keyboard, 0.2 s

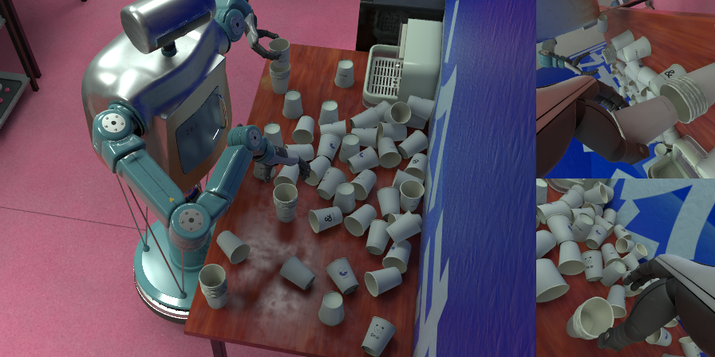R 8 1425 1141, 0 100 0, 98 0 17, 83, tips 15 -2 124, 21 95 126, 4 96 125. L -8 1427 1686, 90 42 -12, 18 -9 98, 57, tips 16 -10 125, 21 -83 126, 4 -82 126. Base. Camera 1614, -2 78 62, 100 3 0

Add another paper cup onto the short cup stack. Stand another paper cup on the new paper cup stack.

L> f12 x3
